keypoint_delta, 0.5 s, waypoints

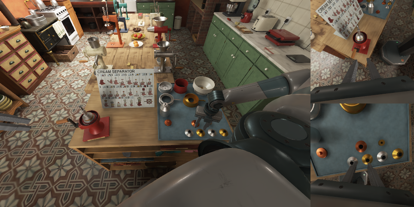R 288 672 362, 0 100 0, 95 0 -32, 42. L -581 470 263, 40 87 30, 60 0 -80, 36. Base. Head -32 50. Camera 1602, 0 77 64, 100 0 0

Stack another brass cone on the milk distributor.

R525529499501500500501500500 L499501501501499500501499500 E500500
